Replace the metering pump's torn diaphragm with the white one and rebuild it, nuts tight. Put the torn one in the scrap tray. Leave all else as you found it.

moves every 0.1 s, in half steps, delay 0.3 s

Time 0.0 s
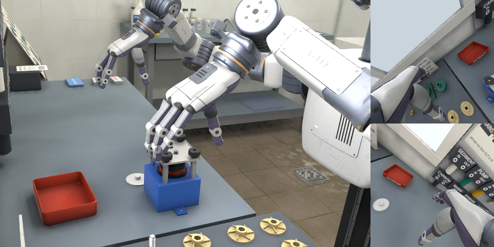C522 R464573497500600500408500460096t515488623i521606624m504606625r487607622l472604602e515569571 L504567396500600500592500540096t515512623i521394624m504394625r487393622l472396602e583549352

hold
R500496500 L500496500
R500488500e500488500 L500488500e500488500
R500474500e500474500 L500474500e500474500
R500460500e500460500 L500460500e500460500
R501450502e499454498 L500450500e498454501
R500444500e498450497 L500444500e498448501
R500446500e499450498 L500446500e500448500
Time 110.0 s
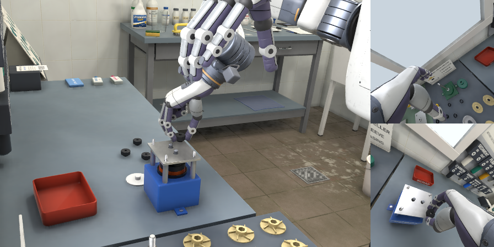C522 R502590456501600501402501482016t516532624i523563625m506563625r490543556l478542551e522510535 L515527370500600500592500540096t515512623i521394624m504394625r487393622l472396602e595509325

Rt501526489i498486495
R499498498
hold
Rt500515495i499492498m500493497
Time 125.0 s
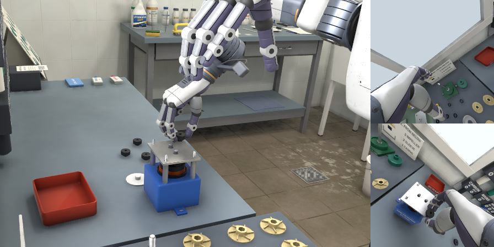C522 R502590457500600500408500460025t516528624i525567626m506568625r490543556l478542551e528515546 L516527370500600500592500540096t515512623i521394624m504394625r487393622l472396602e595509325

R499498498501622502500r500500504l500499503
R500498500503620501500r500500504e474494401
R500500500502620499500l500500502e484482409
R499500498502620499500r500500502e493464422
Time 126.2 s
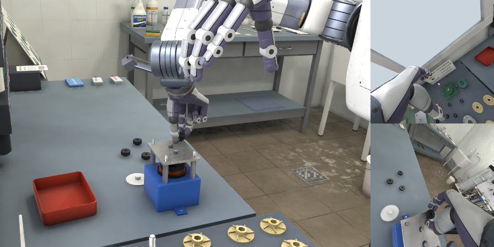C522 R502590456500600500546501589030t515525624i524569626m506569625r490540566l479540559e513514505 L515527369500600500592500540096t515512623i521394624m504394625r487393622l472396602e595509325

R501500502498620501500e515514579
R501500502500618500500
R499500503500618500500
R499500503498620501500
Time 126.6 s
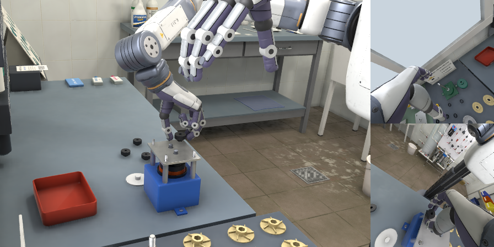C522 R502590456499600500597501525030t515525624i524569626m506569625r490540566l479540559e514517514 L515527369500600500592500540096t515512623i521394624m504394625r487393622l472396602e595509325

R502500503498618501500
R504500502498618501500
R503500501498614501500e553482582
R504500499498598501500
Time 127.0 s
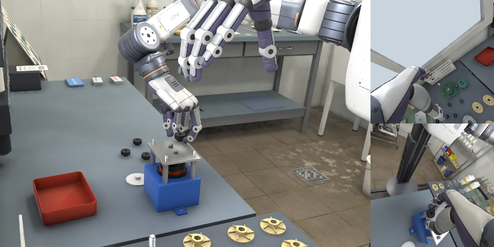C522 R501590457500600501584501445030t515525624i524569626m506569625r490540566l479540559e519519532 L515527369500600500592500540096t515512623i521394624m504394625r487393622l472396602e595509326

R503498498498558501500
R503498498498520501500
hold
hold
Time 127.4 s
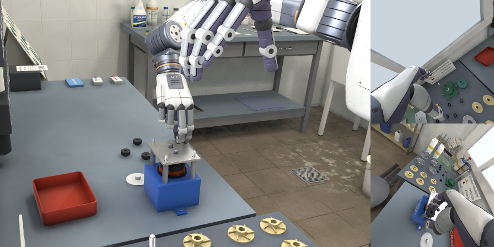C522 R502590457500600501521501402030t515525624i524569626m506569625r490540566l479540559e529516548 L516527370500600500592500540096t515512623i521394624m504394625r487393622l472396602e595509326

hold
hold
R500500500500498500500t500504500i500494499m500496500
R498500501500496500500
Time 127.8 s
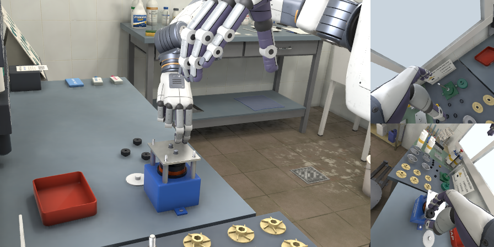C522 R502590457500600500513500401030t515525624i524569626m506569625r490540566l479540559e530516550 L515527369500600500592500540096t515512623i521394624m504394625r487393622l472396602e595509326

Rt500504500i500494500m500496500
R498500501500494500500t500504500i500501500m500501500
R501500502500480500500m500501500
R499502503500460500500t500503500
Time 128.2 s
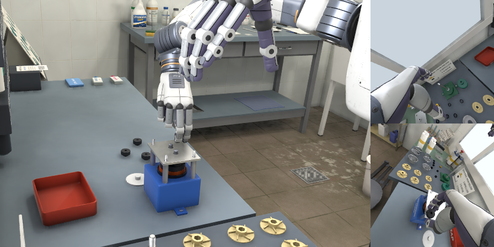C522 R502590457500600500514500401023t515528624i524565625m506566625r490540566l479540559e530516550 L516527369500600500592500540096t515512623i521394624m504394625r487393622l472396602e595509326

R498502501500426500500t500499500i500499500
R497502499501398502500t501507498i499495499m500495499r500500499l500500499
R499500498500384500500t501515495i499490498m500491497r500500497l500500497
R501500497502382499500t502520493i498488497m499489496e451502403
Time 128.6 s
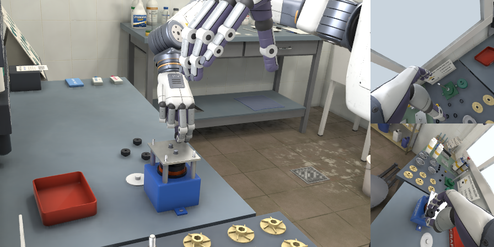C522 R502590457500600500533500406021t515531624i524567625m506568625r490540566l479540559e529517548 L516527370500600500592500540096t515512623i521394624m504394625r487393622l472396602e595509326

R502500499502378499500r500500497l501500497
R500500500500380500500t502520493i498489497r500500497l501501498
R500500500500378500500l501501498
R500498500501380502500i499490497r500500497l500500498e480486414
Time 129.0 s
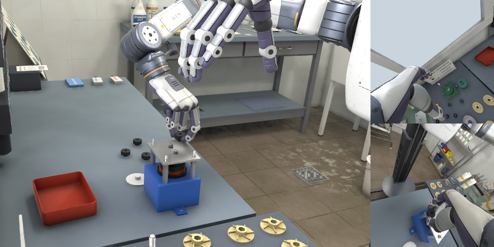C522 R501590457499600500590500457017t516533624i524564625m506565625r490540563l479540557e519520532 L515527369500600500592500540096t515512623i521394624m504394625r487393622l472396602e595509326

R503500501503380501500t501518493i499491497m501492497l500500498
R501498502503380501500t501516495i499492498m501494498r500501497l500500498
R501500502500380500500t501514495i499494498l500501498e497472453
R501500502500382500500t501517495i499493498r500501498e502456464
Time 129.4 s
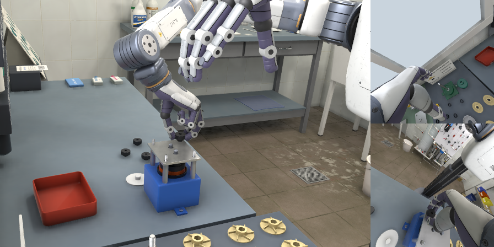C522 R501590456500600499592501539017t515533624i524564625m505565625r490540560l479540554e513519514 L515527369500600500592500540096t515512623i521394624m504394625r487393622l472396602e595509326

R501498502500380500500t502518494m500493498r500501498l500501499
R501498502501380502500t502520493i499492497m500493497l500501499
R501500502500380500500t502522492i498491497m500492497r499501499e508470516
R501498504500382500500r499502499
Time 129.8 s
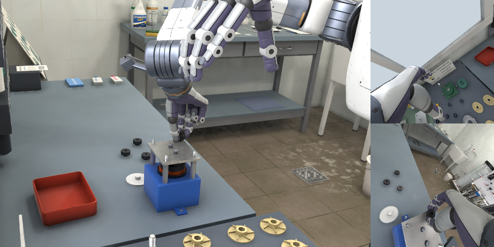C522 R502590456500600499533501594017t515532624i524563625m506564625r490541557l479541552e513513504 L516527369500600500592500540096t515512623i521394624m504394625r487393622l472396602e595509325

R501496504500380500500
R501496504500382500500t502521492
R501496504500382500500t502522492
R499496503498380501500e527506607
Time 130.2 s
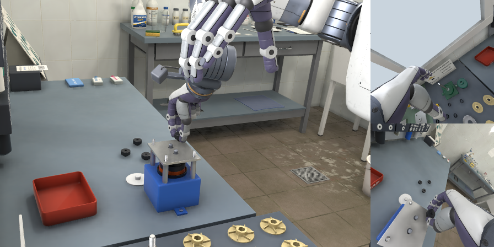C522 R502590456501600500452500588017t515532624i523563625m506564625r490543556l478542551e514507506 L516527369500600500592500540096t515512623i521394624m504394625r487393622l472396602e595509326

R499496503497380499500e537536632
R501496504497382499500
R501498504497384499500
R499496503498390501500
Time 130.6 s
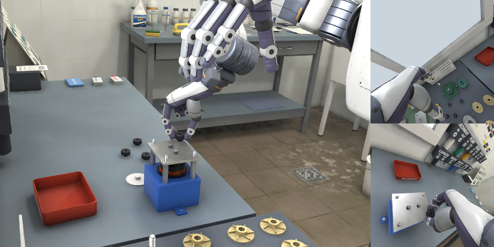C522 R502589456501600501403500523017t515532624i523563625m506564625r490543556l478542551e518505522 L516527369500600500592500540096t515512623i521394624m504394625r487393622l472396602e595509326

R498496501497424502500
hold
hold
Rt501518494i499491498m499492497
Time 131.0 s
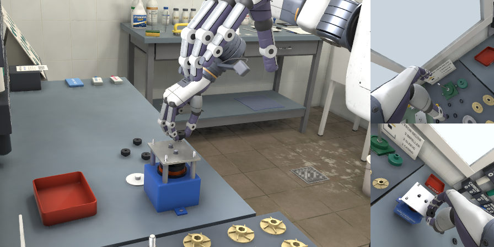C522 R502589457500600502415501448017t515533624i524564625m507565625r490543556l478542551e528511545 L515527369500600500592500540096t515512623i521394624m504394625r487393622l472396602e595509326

R500500500499500498500t501514495i499494498m499494497
Rt501515495i499493498
Rt501514496m500494498
R497496499i499493498
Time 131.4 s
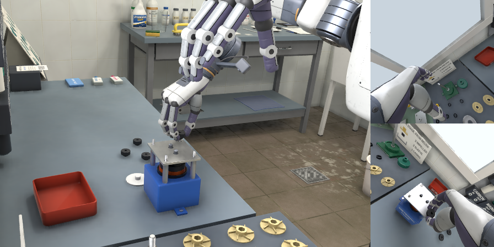C522 R502589456499600501418500442017t515533624i524564625m506565625r490543556l478542551e530512549 L516527369500600500592500540096t515512623i521394624m504394625r487393622l472396602e595509326

R500486500
R497476507500504500500e509504513
R491468523500512500500t501514495e518514526
R485472546499522498500e531528542
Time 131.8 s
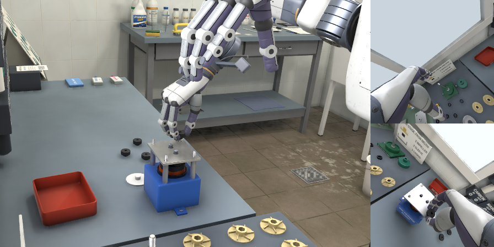C522 R502588456500600501418500442017t515533624i524564625m506565625r490543556l478542551e531512549 L516527369500600500592500540096t515512623i521394624m504394625r487393622l472396602e595509326

R476482575500532500500e544532555
R469496593500538500500
R466506600500540500500t501515495m500493497
R466518600500542500500t501514495
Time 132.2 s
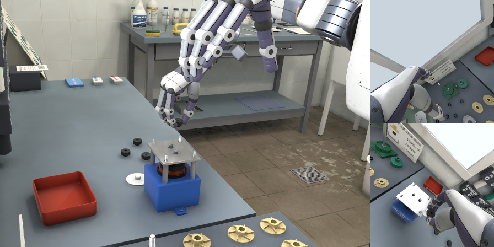C522 R500583463500600500413500451017t515533624i524564625m506565625r490543556l478542551e534514554 L515527369500600500592500540096t515512623i521394624m504394625r487393622l472396602e595509325

R469528596500540500500
R470540591502540499500t502515495
R472552587502540499500
R474568576501540502500i499492498
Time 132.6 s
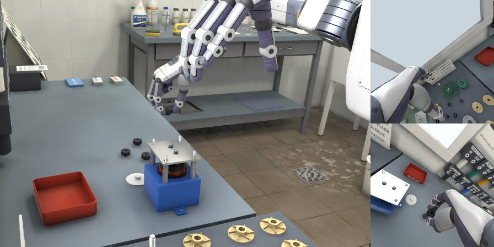C522 R494585483500600500403500478017t515533624i524564625m506565625r490543556l478542551e545521565 L516527370500600500592500540096t515512623i521394624m504394625r487393622l472396602e595509325

R479582562501540502500
R484592547501540502500
R488596532500540500500t502518494i498491497m500491497
R493590519500536500500t502520493i498490497m500490496e456516467 Le498500501
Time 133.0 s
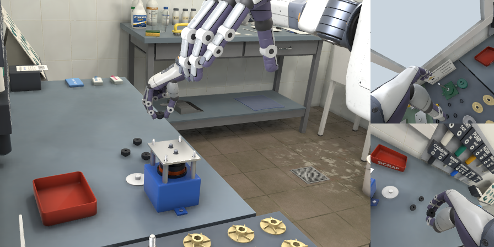C522 R488596499500600500400500505017t515533623i524564625m506565625r490543556l478542551e551526570 L516527370500600500592500540096t515512623i521394624m504394625r487393622l472396602e595509325

R497574509500528500500
R499552503500518500500t502517494i498491497m500491497
R500532500t502513496i498493498m500493498
R500518500
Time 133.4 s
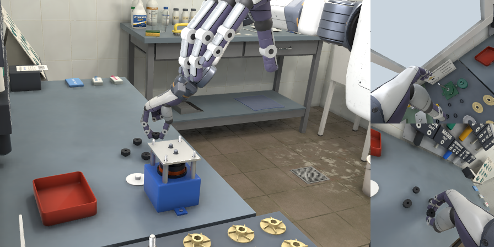C522 R486615506500600500405501531016t515533623i524564625m506565625r490543556l478542551e545528565 L515527369500600500592500540096t515512623i521394624m504394625r487393622l472396602e595509326

R500508500i499493498m500493497
hold
Rt502516495i499492498m500493497
hold
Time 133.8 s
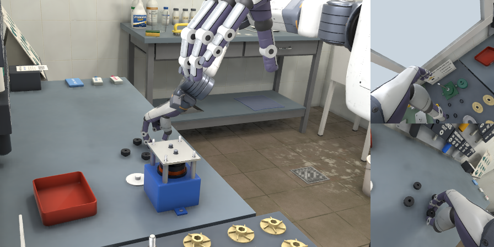C522 R486621506500600500407500536017t515533624i523564625m506565625r490543556l478542551e541530562 L516527369500600500592500540096t515512623i521394624m504394625r487393622l472396602e595509326

Rt501514496i499493498m500494498
Rt500505498i500497499m500498499
R500500500500498500500t500499500i500501500m500501500
Rt500497500i500503500m500503500
R500498500500496500500t500495500i500505500m500505500
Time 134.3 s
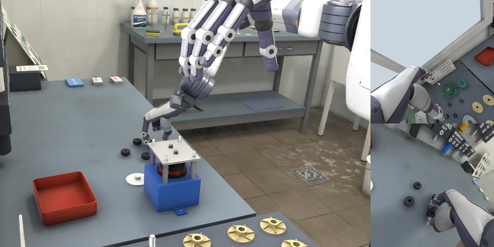C522 R486621506500600500407500536017t515533624i524564625m506565625r490543556l478542551e541530562 L516527369500600500592500540096t515512623i521394624m504394625r487393622l472396602e595509325

R500490500t500484500i500514500m500514500r500499502l500500502
R500478500i499511500m500510500r500498506l501498505
R501460497501494502500t500490500r500499504l501497505
R501442497501488502500r500497504l501498505
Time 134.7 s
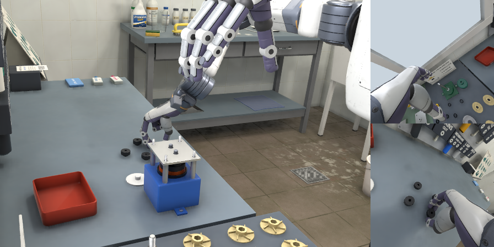C522 R486621506500600500406500534026t515528624i524569625m506570625r490543556l478542551e541530562 L515527369500600500592500540096t515512623i521394624m504394625r487393622l472396602e595509325

R502420489500482500500r500498504l500500503
R504406478500476500500l500500502
R509404460500472500500l500500502
R512410443500470500500r500501502
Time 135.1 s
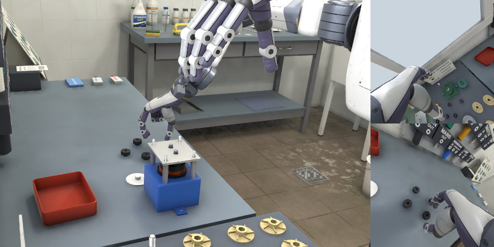C522 R486611505500600500404500529048t515516624i523578625m506578625r490540562l479539557e544529565 L515527369500600500592500540096t515512623i521394624m504394625r487393622l472396602e595509325

R514424425500470500500
R517438411500472500500e461476468
R519454400500472500500e446470457
R521468399500472500500
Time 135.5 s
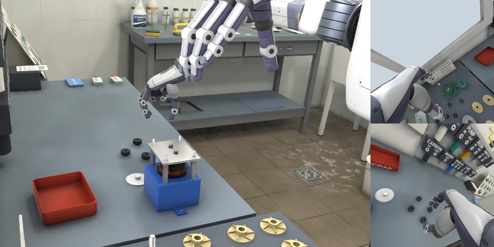C522 R488592496499600500401499510048t515515624i523578625m506578625r490540565l478539559e549526568 L516527370500600500592500540096t515512623i521394624m504394625r487393622l472396602e595509325

R522482393500470500500
R522490393500470500500
R521494392498470501500
R522498391498472501500e443480423
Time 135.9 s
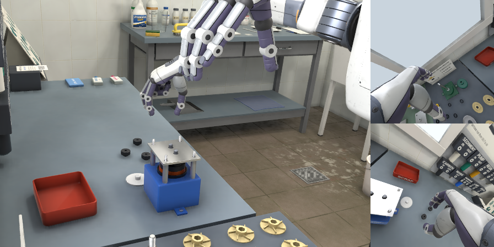C522 R492584476499600500400499490048t515515624i523578625m506578625r490540566l478540559e539521560 L515527369500600500592500540096t515512623i521394624m504394625r487393622l472396602e595509326

R522502401498474501500e451482424
R518504416500478500500
R512510443500484500500
R505516472498490501500
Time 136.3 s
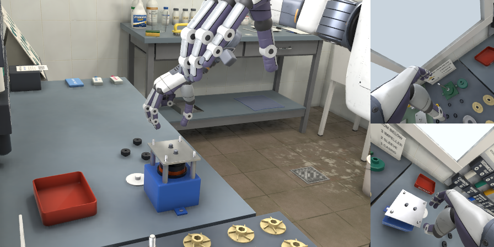C522 R497583454498600500405499470048t515515624i523578625m506578625r490540566l478540559e527518546 L515527370500600500592500540096t515512623i521394624m504394625r487393622l472396602e595509326

R502514492
R500508500
hold
hold
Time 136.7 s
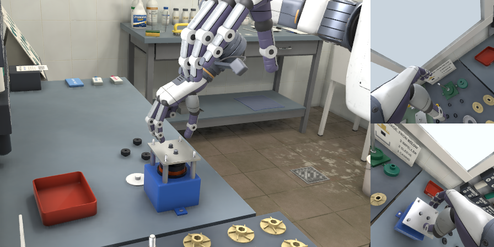C522 R499585444498600500408498460048t515515624i523578625m506578625r490540566l478540559e521517536 L515527369500600500592500540096t515512623i521394624m504394625r487393622l472396602e595509326

hold
R500500500500498500500t500489500i500511500m500511500
R500500500500496500500t500477500i500523500m500523500
R498506501500498500500t500478500i500522500m500522500
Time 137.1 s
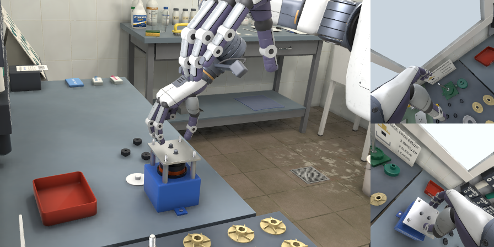C522 R499586444498600499408498460048t515515624i523578625m506578625r490540566l478540559e521517536 L515527369500600500592500540096t515512623i521394624m504394625r487393622l472396602e595509326

R498514501500502500500
R500528500
R502536499
R500532500
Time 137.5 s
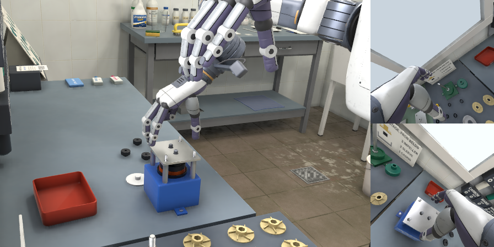C522 R499586444498600499409498459094t515493624i523602626m506601625r490540566l478540559e521518536 L516527369500600500592500540096t515512623i521394624m504394625r487393622l472396602e595509326

R500522500
R500512500
hold
R500500500
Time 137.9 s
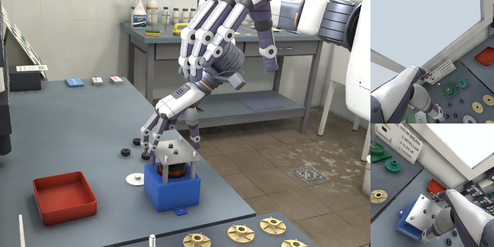C522 R498592444498600499408498460096t515491624i523603625m506603625r490540566l478540559e520521535 L515527369500600500592500540096t515512623i521394624m504394625r487393622l472396602e595509326

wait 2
Rt500513500i500490500m500488500
hold
Ri500490499m500490500
Rt500503501i500501500m500499500
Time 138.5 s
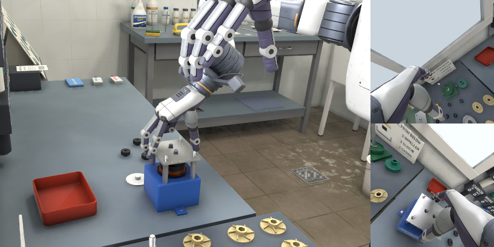C522 R499593444498600499408498460096t515492624i523602625m506602625r490540566l478540559e520521535 L515527369500600500592500540096t515512623i521394624m504394625r487393622l472396602e595509326

Rt500513502i500496502m500494500r500500498l501500498
Rt501525502i499491503m500489500r500500497
Rt501527501i499488502m500487500l501500497
Rt501526500i499487501m500485499r500500497
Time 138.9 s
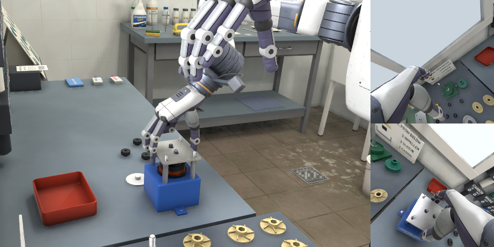C522 R499594444498600499408498460083t515498624i523596625m506595625r490540566l478540559e520521535 L515527369500600500592500540096t515512623i521394624m504394625r487393622l472396602e595509326

Rr500500497l501500498
Rl500500498
Rr500500497l500500498
R500498500
R500490500t500526500i500488501r500501497l500501498
R500480500
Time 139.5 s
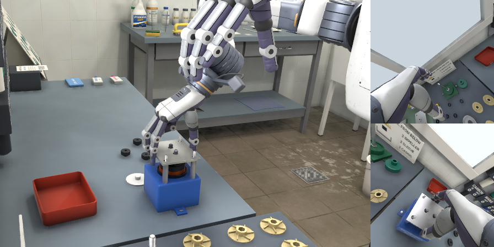C522 R499593444498600499408498460081t515500625i523595626m506595625r490540561l479540555e520521535 L515527369500600500592500540096t515512623i521394624m504394625r487393622l472396602e595509326

R500470500
R499466503500502500500r500501499l500501498
R491464523500508500500
R481466547500516500500
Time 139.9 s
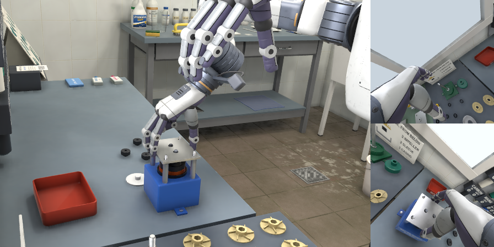C522 R498592444498600499408498460081t515500625i524595626m507595625r490541558l478541553e521521535 L515527369500600500592500540096t515512623i521394624m504394625r487393622l472396602e595509326

R470476576500524500500r499501499e535490559
R461488596500528500500
R458498606500530500500
R456504607502530499500
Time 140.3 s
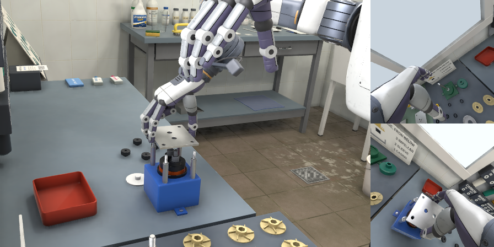C522 R497585449498600499406498465081t515500625i524595626m507595625r490541557l478541551e523518540 L515527369500600500592500540096t515512623i521394624m504394625r487393622l472396602e595509326

R455514608502530499500
R457524604500530500500
R460540602500530500500
R462552594500530500500e528514524
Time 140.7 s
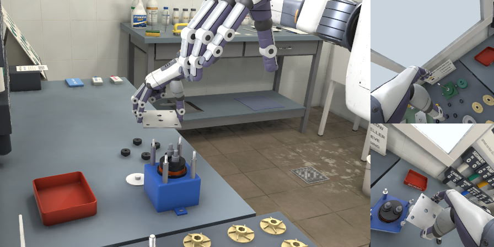C522 R488584469498600500401498485081t515500625i524595626m507595625r490542556l478542551e533520553 L515527370500600500592500540096t515512623i521394624m504394625r487393622l472396602e595509326

R469574579500530500500
R474586561501530502500
R483598543501530502500
R488594525501526502500
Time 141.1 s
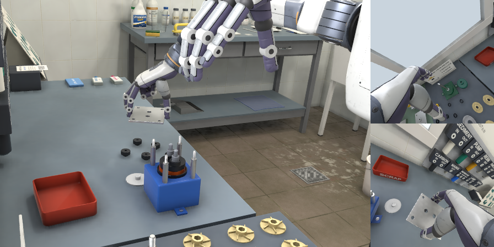C522 R480591490499600500400499506081t515500625i524595626m507595625r490542556l478542551e541524562 L516527370500600500592500540096t515512623i521394624m504394625r487393622l472396602e595509326

R495576511500520500500
R498554504500512500500
R501534502500506500500
R501520502
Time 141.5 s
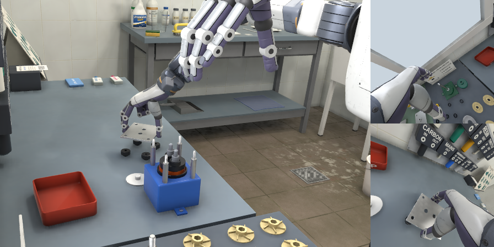C522 R476610499498600500403498526081t515500625i524595626m507595625r490542556l478542551e538528560 L515527369500600500592500540096t515512623i521394624m504394625r487393622l472396602e595510326

R500510500
hold
hold
hold
